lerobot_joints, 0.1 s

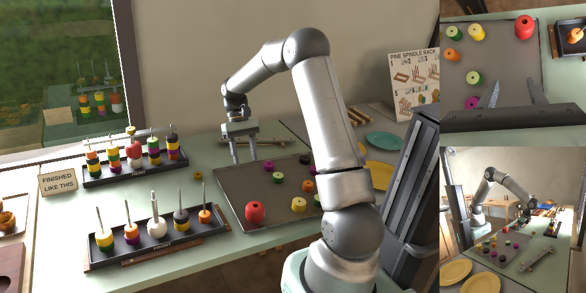R joints 97 39 11 92 -5 80 6, 57 -453 102, 1 50 -86, 100 0 1, 53. Torso joints 470. Base. Camera 467 358 718, -31 -79 -53, -93 36 1
{"j1.pos": 96.5, "j2.pos": 38.6, "j3.pos": 11.5, "j4.pos": 91.7, "j5.pos": -4.6, "j6.pos": 80.5, "j7.pos": 6.3, "grip.pos": 48, "t1.pos": 470.4, "forward.pos": 0.0, "left.pos": 0.0, "turn_left.pos": 0.0}

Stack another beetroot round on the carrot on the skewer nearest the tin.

{"j1.pos": 99.9, "j2.pos": 41.3, "j3.pos": 10.1, "j4.pos": 87.4, "j5.pos": -6.8, "j6.pos": 82.1, "j7.pos": 2.2, "grip.pos": 48, "t1.pos": 470.9, "forward.pos": 0.0, "left.pos": 0.0, "turn_left.pos": 0.0}
